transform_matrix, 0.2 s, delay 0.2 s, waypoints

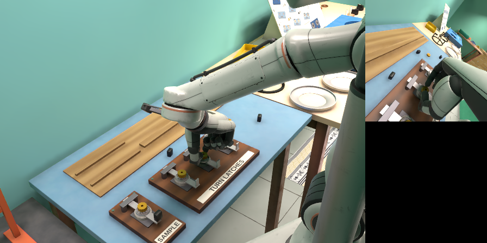R 433 104 44, 1 0 -100, 53 -85 0, 6, tips 25 46 154, 25 84 157, 9 62 104, -14 57 92, -30 55 83. Base. Camera -288 490 736, 75 -34 -57, -44 -90 -4
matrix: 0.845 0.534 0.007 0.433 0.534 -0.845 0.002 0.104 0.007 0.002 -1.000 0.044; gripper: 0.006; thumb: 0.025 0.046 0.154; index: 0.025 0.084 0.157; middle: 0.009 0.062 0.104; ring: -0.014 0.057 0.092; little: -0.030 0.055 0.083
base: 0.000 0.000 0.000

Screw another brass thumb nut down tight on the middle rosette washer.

matrix: 0.912 0.410 0.008 0.433 0.410 -0.912 0.000 0.104 0.008 0.003 -1.000 0.043; gripper: 0.000; thumb: 0.025 0.051 0.153; index: 0.026 0.079 0.155; middle: 0.009 0.062 0.101; ring: -0.014 0.058 0.088; little: -0.030 0.056 0.081
